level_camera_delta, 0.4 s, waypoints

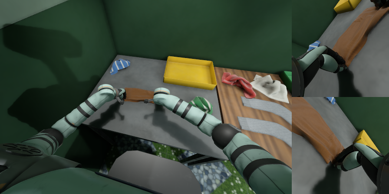R 62 589 397, 0 100 0, 10 0 99, 7, tips 12 28 105, 18 47 105, 4 47 105. L -166 589 413, 0 100 0, -32 0 -95, 4, tips 13 -31 105, 18 -47 106, 3 -46 105. Base. Head 14 49. Camera 1382, -2 81 58, 100 2 0

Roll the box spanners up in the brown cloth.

R501502503500500500493t500510499i500492499m500492500 L500503503500500500496t500488499i500509499m500507500 B500500500 E499500
